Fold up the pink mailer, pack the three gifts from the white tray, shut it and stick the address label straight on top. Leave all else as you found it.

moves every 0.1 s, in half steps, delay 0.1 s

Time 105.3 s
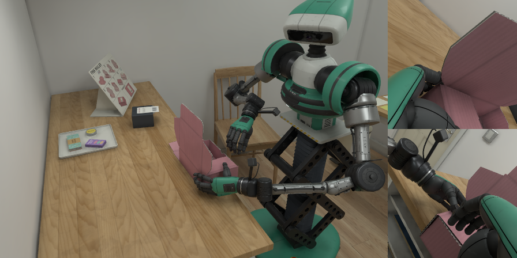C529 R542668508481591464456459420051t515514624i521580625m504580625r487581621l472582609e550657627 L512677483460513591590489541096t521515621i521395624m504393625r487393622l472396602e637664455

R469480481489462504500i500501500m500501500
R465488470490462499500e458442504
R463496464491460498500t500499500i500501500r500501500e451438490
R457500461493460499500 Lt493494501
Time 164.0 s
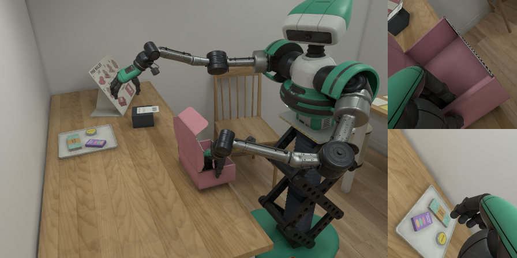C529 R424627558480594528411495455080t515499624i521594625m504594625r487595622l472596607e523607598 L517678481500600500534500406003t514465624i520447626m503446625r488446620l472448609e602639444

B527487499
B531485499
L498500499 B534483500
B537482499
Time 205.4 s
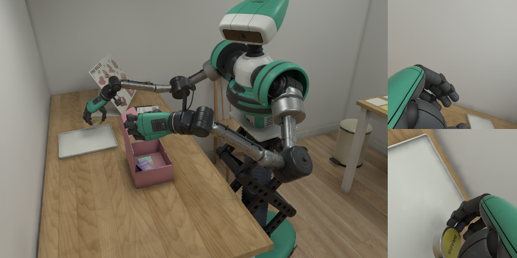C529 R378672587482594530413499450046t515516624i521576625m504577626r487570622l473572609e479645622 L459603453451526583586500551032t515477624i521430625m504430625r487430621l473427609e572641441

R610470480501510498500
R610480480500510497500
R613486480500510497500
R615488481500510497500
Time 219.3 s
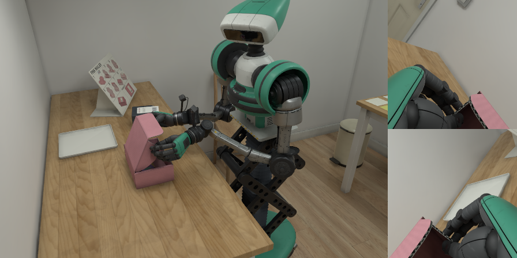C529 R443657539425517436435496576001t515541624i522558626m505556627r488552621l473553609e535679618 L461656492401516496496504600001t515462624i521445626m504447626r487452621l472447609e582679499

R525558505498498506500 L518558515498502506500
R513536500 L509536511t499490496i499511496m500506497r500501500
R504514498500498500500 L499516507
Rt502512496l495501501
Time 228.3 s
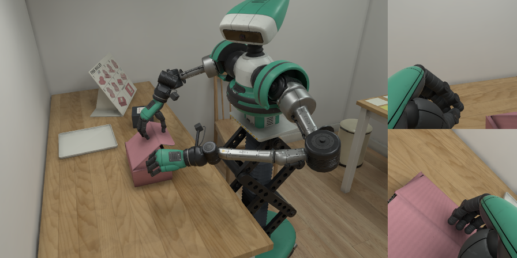C529 R457654519513599506411514457054t515512625i521581625m504581626r487582622l473584609e470630608 L461658469440568541579546540000t515456621i522447626m504451625r487449622l472447609e590626436

L486502498479526490500e468464489
L487500500479526490500t500496499i499503499m500501499e468466491
Ri500501500 L487502503479526490500t502480492i499511495m500505497e467466493
Rm500500499 L487500503481524492500t500507502i500501500m500499500
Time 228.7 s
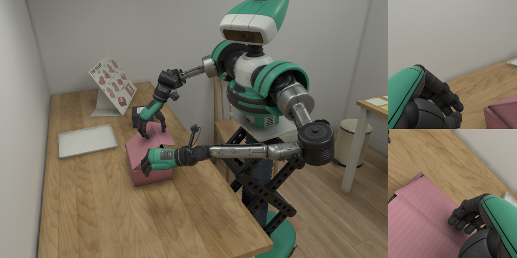C529 R457654519513599506411514457054t515512625i521581625m504581626r487582622l473584609e470630608 L459659468452578541588544519000t515459622i522448626m504451625r487449622l472447609e584618433

L487504503479526490500t500506503i500499501
L485504503478530489500t500505503
L483502504475532489500
Ri500499500 L485502506475532489500t500497500
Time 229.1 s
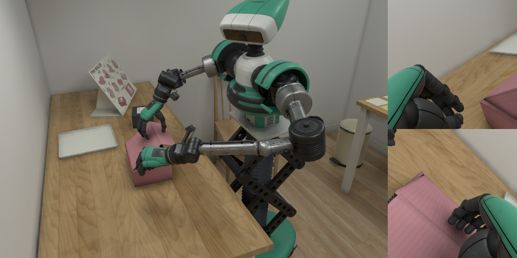C529 R458654519513599506411514457055t515512625i521582625m504582625r487582622l473584609e470630608 L456660468465586537592539496000t515462624i522448626m504450625r487449622l472447609e577614433

L486502504476532491500t500496500i499501499
L485504503476532491500
L483506504475532489500t502488495i499508497m500504498
L483506504475530489500t504473487i498517493m501508496
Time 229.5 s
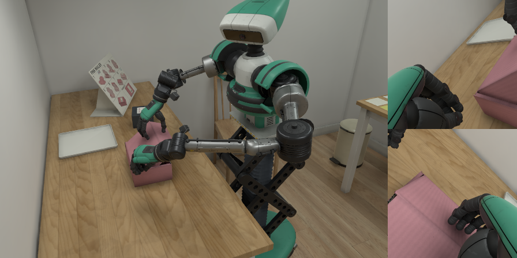C529 R458654519513599506411514457055t515512625i521582625m504581625r487582622l473584609e470630608 L454661468479594528591530470000t514459624i521448626m504450625r487449622l472447609e568616434

L482506506476530488500t504476488i498516493m501507496
L482506506478532489500t502487494i498510496m500504498
Ri499499500 L479508509476532491500t501497498i497504498m500501499
L478510508476532491500t500504500i497500500m500499500
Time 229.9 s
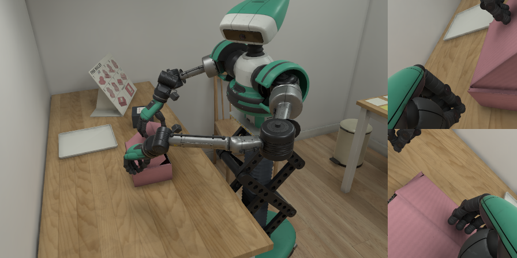C529 R457654519513599506411514457055t515512625i521582625m504581625r487582622l473584609e470630608 L451663469491598516583516446000t514455622i523450625m504451624r487449622l472447609e557616436

L473512511478532492500
L470512514481532492500i500501500
L466516519487528494500
Ri500499500 L465516520491522498500
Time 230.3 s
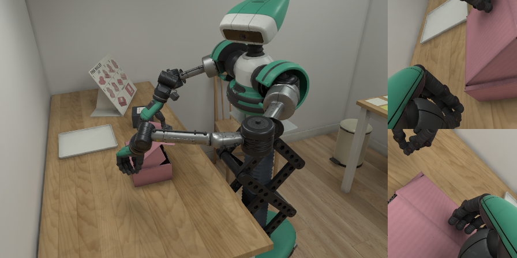C529 R457654519513599506411514457054t515512625i520581625m504581625r487582622l473584609e470630608 L445666471499600502569502428000t514459622i522449626m504450624r487449622l472447609e544616442

L465516520497516500500m500501500
Ri501500500 L465516520499514502500
L462518523500514500500
L461520530500516500500i500502499
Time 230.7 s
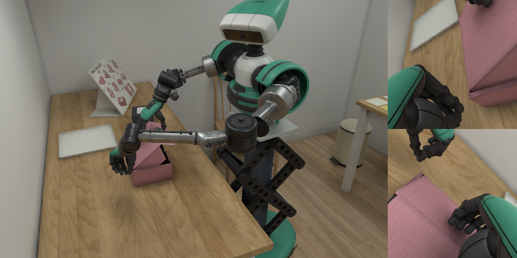C529 R457654519513599506411514457055t515512625i521581625m504581625r487582622l473584609e470630608 L438669475500600500560500420000t514459622i522450626m504451625r487449622l472447609e534617449

L461526553500518500500
Ri500499500 L463532578499520502500t501499500
L472534599499516502500
R500500500499500502500t500502500i500498500m500499500r500499500l500498500 L485534602499510502500e470512542
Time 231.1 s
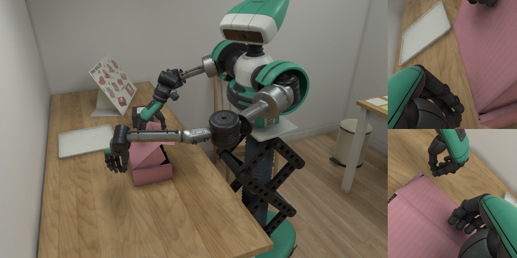C529 R457654519513599506411514457054t515512625i521581625m504581625r487582622l473584609e470630608 L430675487500600500549500413000t514459622i522450625m504451625r487449622l472447609e523620461

R502504501495500512500t501507499i500496500 L496524573500506500500i499501500
R506510502489500525500t501516498i500492499m500496500r500497500l500498500 L501510533
R507514504485500534500t501520497i500490499m500495500r500494500l500495500 Li499502499
R507518504483500536500t501510499i500494500m500498500 Lt501498500
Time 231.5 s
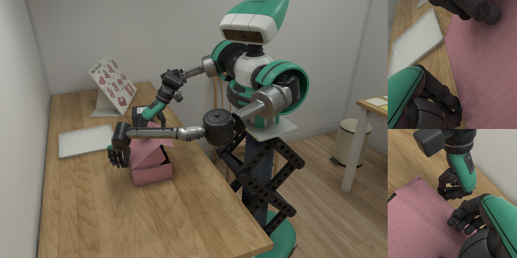C529 R457655519502600501410502457044t515519624i521578625m504579625r487580622l473582609e470631610 L429679499500600500546500411000t514459623i522449626m504451625r487449622l472447609e518622467

R505520504482500534500t500502500i500495500m500497500r500493500l500492500 L498500499i499502499
R503520503482500534500i500495499
R502520501483498536500t500502500i500495499m500497500r500496500e508512531 Li500502499
R502518501483498536500t500503500m500497500r500496500l500497500e508510525
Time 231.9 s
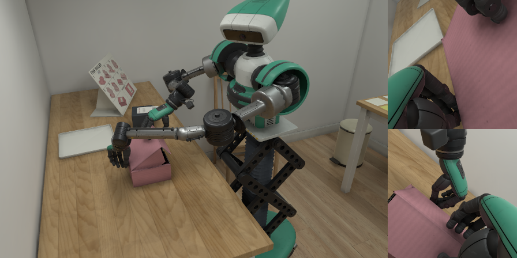C529 R457658519477597489412475459037t515522624i521573625m504575625r487572622l473573609e472635617 L429679499500600500546500411000t514459623i521449626m504451625r487449622l472447609e518622467

R500518503483500536500t501505500
R500518503482500537500
R500520503482500537500 Li500502500
R503526503483500536500
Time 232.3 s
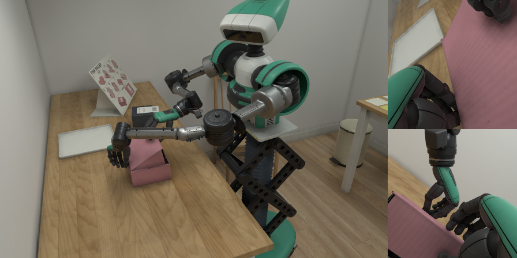C529 R457660519454586478422449463032t515524624i521570624m504572625r488569622l473571609e474637621 L429679499500600500546500411000t514458623i522449625m504451625r487449622l472447609e518622467

R509536505484500531500t500502500i500501501r500501500l500501500
R516546506488500524500t500498500i500502501m500501500r500503500l500503500e516524506 Li499504498
R513538506493500515500t500496501i500503501r500505500l500505500 Lt501498500
R506520502t500496500 Li499503499
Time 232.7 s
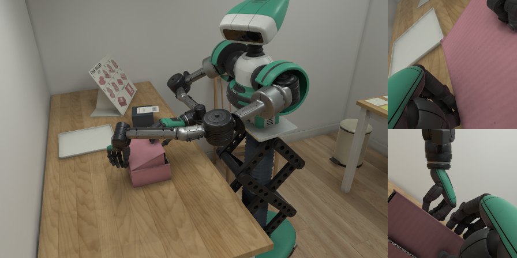C529 R459667520439574471433433468034t515523624i521572625m504573625r487571622l473573609e477643624 L428679499500600500546500411000t514459623i521450625m504451625r487449622l472447609e518622467

Rt500497500 Lt500498500i500502500
Rt499498500
hold
R499500502503500497500t499496501i499503500m500504501r500503500l500503500
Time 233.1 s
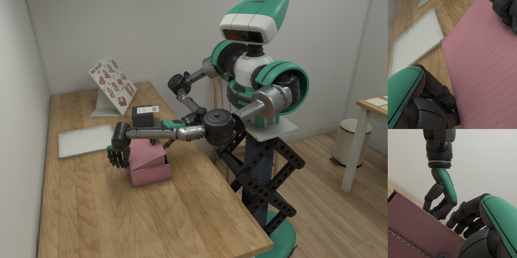C529 R460668520438573470434431469039t515519624i521574626m504573625r487574622l473576609e478643624 L428679499500600500546500411000t514459624i521449626m504451625r487449622l472447609e518622467

R497500503507498485500t499496501i499504500
R498500506513496475500t500494500i499505499m500505500r500505500l500504500
R499498507514494470500t500497500i500504500l500504500
R505504507514494470500i500503500m500503500r500503500
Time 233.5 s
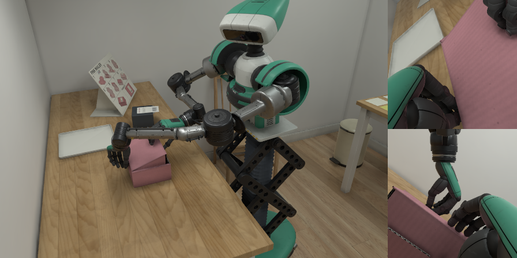C529 R460668521448581474428441463050t515514625i520579625m504579625r487578622l473580609e477642625 L429679499500600500546500411000t514459624i521450626m504451625r487449622l472447609e518622467

R509518508515498473500t500498500i501503500m500503500r500504500l500504500
R510534506512500479500i501502500m500502500r500503500e498498499
R509544505e503506500
R506542502e504510501
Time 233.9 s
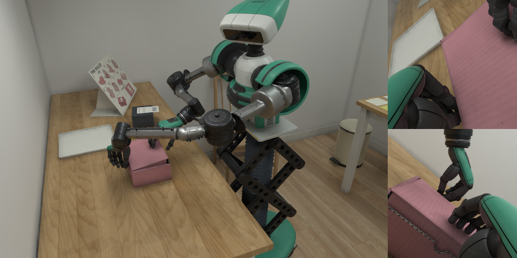C529 R462673522462590480420457458057t515512625i521584625m504584625r487582622l473585609e477640626 L429679499500600500546500411000t514459624i521450626m504451625r487449622l472447609e518622467

R504526501i500499500
R503496500i500498500m500497500 L502486488500498500500
R506458502m500496500 L504458461500494500500t501499499
R506422502m500496500 L513434435502494501500
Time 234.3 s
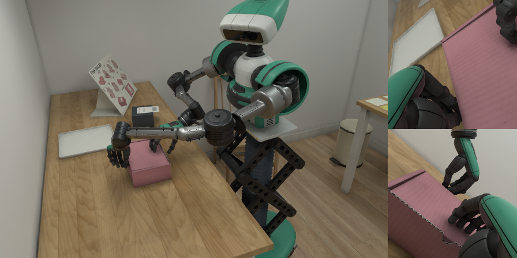C529 R463676523462591481420458458056t515512625i521582625m504584625r487582622l473585609e477642626 L429678497500600500547500412000t514459624i521450626m504451625r487449622l472447609e519622467

R509404502m500499500e482468493 L536430426505496504500
R509420502e482470490 L560440425509498505500
R507452501 L575450427510498506500e584488416
L568460437510500503500
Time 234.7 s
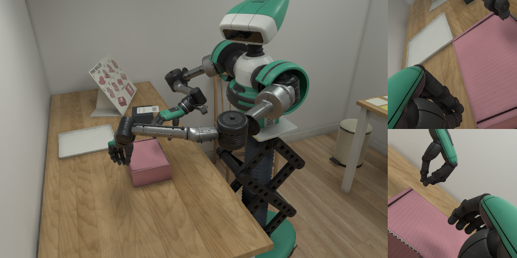C529 R464659523462591480420458458055t515512625i521582625m504582625r487582622l473585609e474636625 L437664483497600504549505413000t514460623i521450625m504451625r487449622l472447609e528618454

L541478467
L513494490503500500500
hold
L499500502
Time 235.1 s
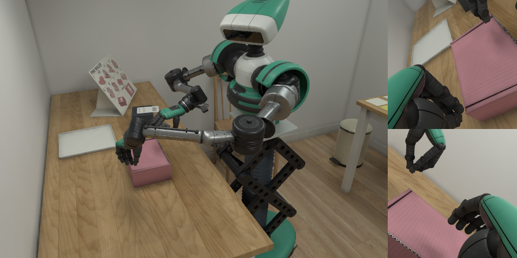C529 R464658523462591480420458458055t515512625i521582625m504582625r487582622l473585609e474636624 L444661477495600507549509414000t514460623i521450625m504451625r487449622l472447609e538617446

hold
Rt500499500i499503501m500498499
Rt500492501i497510501m500484492r500491498l500495500
Rt501484500i496517500m501468474r501471484l503474496
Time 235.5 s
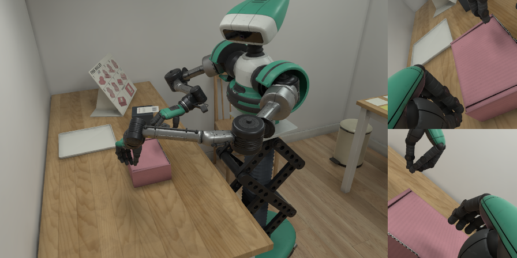C529 R464658523462591480420458458056t515511625i521584626m504580624r487582622l473585609e474636624 L444661477495600507549509414000t514460623i521450625m504451625r487449622l472447609e538617446

Rt500480498i495519497m502467457r502460460l506456476
Rt500484497m502481465r502472454l505463458
Rt500491498i498506498m501494478r501489464l502483460
Rl500499478
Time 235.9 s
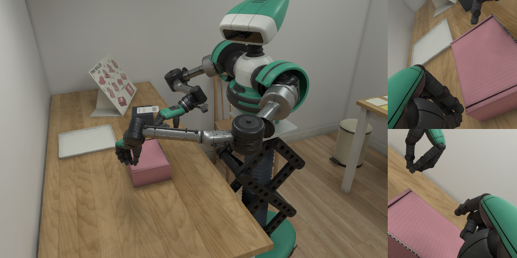C529 R464658523462591480420458458070t515490623i516604624m506544581r489541577l479538576e474636624 L444661477495600507549509414000t514460623i521450625m504451625r487449622l472447609e538617446

Rm500500495l500501491
Rl500500496
R491500514498502506500t500511502i500489502l501500497
R471502544495510519500t500516502i500483502
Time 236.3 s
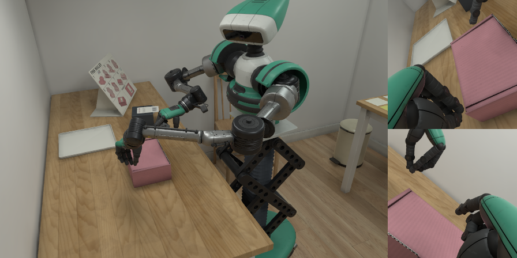C529 R464658523462590480420457458071t515488623i515605624m506544574r490540567l478539560e474636624 L444661477495600507549509414000t514460623i521450625m504451625r487449622l472447609e538617446

R455504569490516531500t500515501i500484501
R449506583487518534500t500511500i500488500
R449506583488516537500t500510500i500488500e531488578
R447506581489516535500t500513500i500488500e532484568
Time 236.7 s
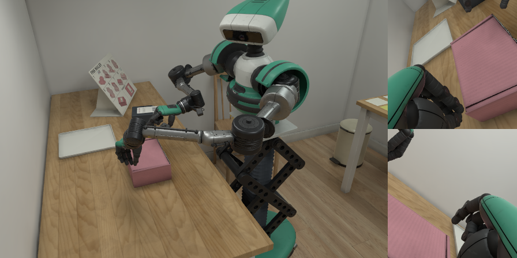C529 R454659537443580479426440469043t515506625i515585625m506544574r490540566l479539560e478636636 L444661477495600508549509414000t514460623i521450625m504451625r487449622l472447609e538617446

R452508582489518535500t500511500i500488500e534488562
R457512589489518535500t500510500i500489500e538492561
R473514597490516534500t500509500i500495500e541488560
R498518605490514528500t500500499i500497499
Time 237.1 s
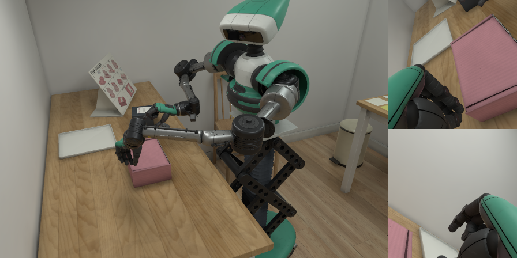C529 R444660554423562482441421482022t515520625i515570626m506543574r490540566l479539560e485633650 L444661477495600508549509414000t514460623i521450625m504451625r487449622l472447609e538617446

R521520609492510522500t501513497i502484496m500500498r500501498l500500499
R536522609495508519500t500504500i500498500m500500501r500501500l500500501
R541522607496506517500t501512498i501491498m500500499r500500499l500500499
R542522606496506515500t500496501i499507502m500500501r500500501l500500501 Li500501499
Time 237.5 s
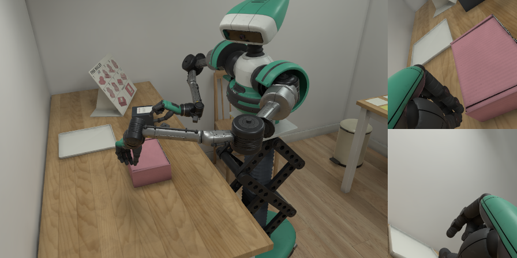C529 R448664576414548484453412490009t515528624i516562624m506543574r490540566l478539560e495628663 L444661477495600508549509414000t514460623i521450625m504451625r487449622l472447609e538617446

R536520609497506510500t500497501i499505501 Lt500498499
R532516611t499495501
R527510614l501500500 Li500499500
R524506614500502497500
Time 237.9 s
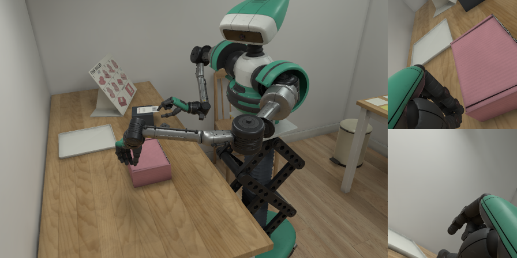C529 R456668598411543485458410493014t515526624i516567625m506543574r490540566l478539560e506619673 L444661477495600508549509414000t514460623i521452625m504451625r487449622l472447609e538617446

R523502613
R523502613501502496500e556424518 Lt501498499
R518502594e547438513
R509500552
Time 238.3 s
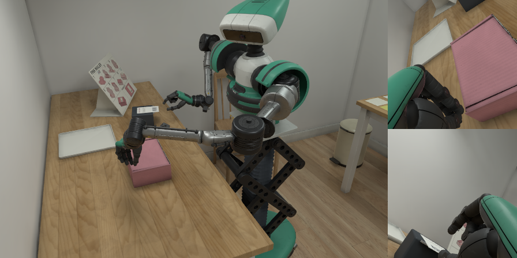C529 R460669621412545486455411492014t515526624i515567625m506543574r490540566l479539560e518603679 L444661477495600508549509414000t514461623i521452625m504451625r487449622l472447609e538617446

hold
R500500500
hold
hold
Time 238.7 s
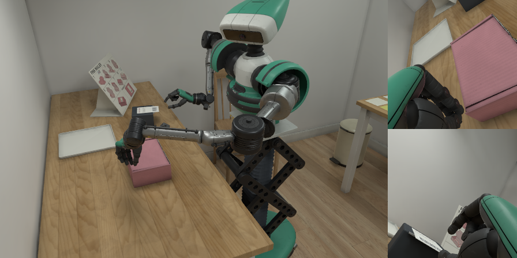C529 R461669625412545486455411493014t515526624i515567625m506543574r490540566l479539560e521599680 L444661477495600507549509414000t514461623i521452625m504451625r487449622l472447609e538617446

hold
hold
R499500502
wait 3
R484524500500500503500t500502500i500499500
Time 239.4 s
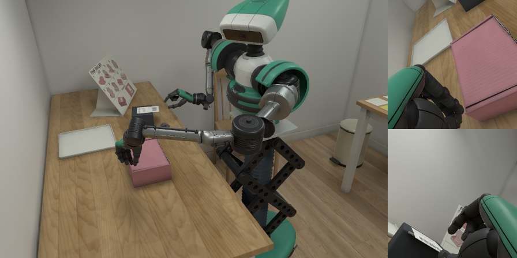C529 R461669626412545486455411493014t515526624i515567625m506543574r490540566l479539560e521599680 L444661477495600507549509414000t514461623i521452625m504451625r487449622l472447609e538617446

R466544500498498506500t501507499i501494499m500500499r500500498l500500499
R459538497498498506500t500503500i500498500m500501500r500500499
R461516496t500499500i499501500m500500501l501500500
R467504496m500500501r500500501l500500501
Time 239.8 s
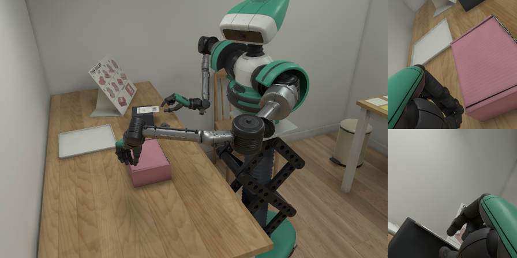C529 R454675625411542485459409493009t515530624i516564625m506544574r490540565l479539559e516606679 L444661477495600507549509414000t514461623i521452625m504451625r487449622l472447609e538617446

R468500494
R468500494
R468502494
R480500496 Li501498500
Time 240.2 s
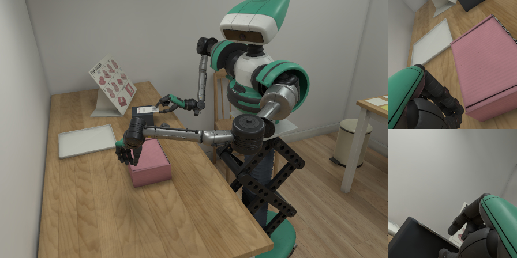C529 R448675624410542485458409493012t515528624i515566625m506544575r490540566l478539560e515608678 L444661477495600507549509414000t514461623i521452625m504451625r487449622l472447609e538617446

R493500499
hold
hold
Rt500504500i500496500
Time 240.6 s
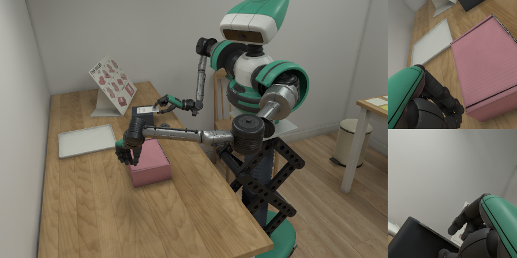C529 R446675624411542485458409493012t515528624i515566625m506544575r490540566l478539560e514608678 L444661477495600507549509414000t514461623i522452625m504451625r487449622l472447609e538617446

hold
Rt500504500i500496500
Rt500503500i501496500
Rt500503500i501496500
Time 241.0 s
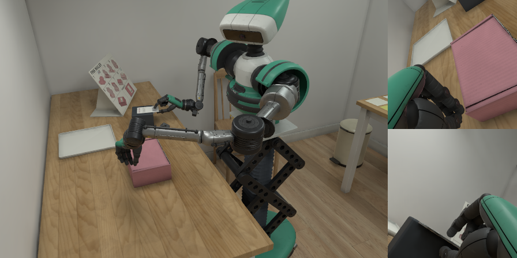C529 R446675624411542485458409493006t515532624i515562625m506544575r490540566l478539560e514608678 L444661477495600507549509414000t514461623i522452625m504451625r487449622l472447609e538617446

Rt500503500i501496500
Rt500503500i500496500
Rt500503500i500496500
Rt500503500i500501500
